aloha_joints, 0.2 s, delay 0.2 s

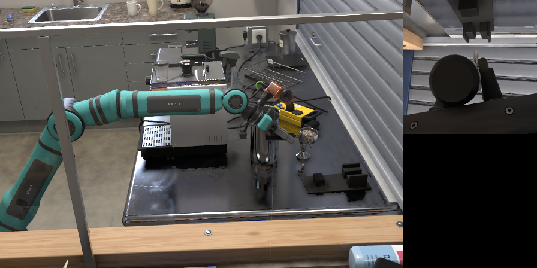R joints 10 28 62 -18 36 5, 1091 -225 169, 75 -32 -57, 22 94 -25, 24. Base. Camera 567 -1562 959, 15 87 -47, 98 -19 -5
[0.175, 0.494, 1.083, -0.323, 0.636, 0.092, 0.21, 0.000, 0.000, 0.000]

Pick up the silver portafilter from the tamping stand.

[0.133, 0.268, 1.371, -0.448, 0.618, 0.247, 0.00, 0.000, 0.000, 0.000]
